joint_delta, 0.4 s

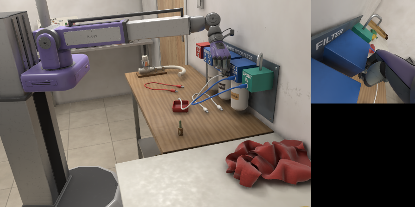R joints -1 92 255 -36 -84 80, 825 -98 993, 3 0 -100, 21 -98 0, 7, tips 14 40 121, 23 62 123, 5 61 124, -8 29 64, -17 31 57. Torso joints 660. Base. Camera 639 -1327 1415, -9 91 -41, 100 7 -6

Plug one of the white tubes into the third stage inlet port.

R502502493506509495493t511547461i495467485m498468480r499500499l501500501 B500500501
